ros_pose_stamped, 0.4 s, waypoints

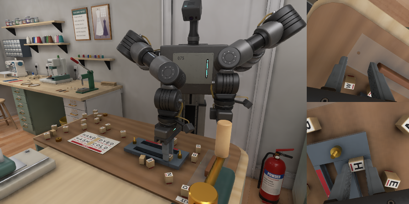R 604 -78 46, -1 0 -100, 93 -35 -1, 23. L 523 109 86, 0 0 -100, 100 -3 0, 36. Base. Camera 1190 -14 433, -93 -18 -30, -19 98 -2
right_pose: {position: {x: 0.6039, y: -0.0785, z: 0.0458}, orientation: {x: -0.823, y: -0.568, z: 0.001, w: 0.003}}
right_gripper: {position: 0.0234}
left_pose: {position: {x: 0.5225, y: 0.1093, z: 0.0857}, orientation: {x: -0.718, y: -0.696, z: -0.001, w: 0.001}}
left_gripper: {position: 0.0360}
base: {forward: 0.0000, left: 0.0000, turn_left: 0.000}

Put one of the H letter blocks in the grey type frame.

right_pose: {position: {x: 0.6040, y: -0.0783, z: 0.0457}, orientation: {x: -0.823, y: -0.568, z: 0.003, w: 0.004}}
right_gripper: {position: 0.0364}
left_pose: {position: {x: 0.5219, y: 0.1095, z: 0.0860}, orientation: {x: -0.717, y: -0.697, z: -0.001, w: -0.001}}
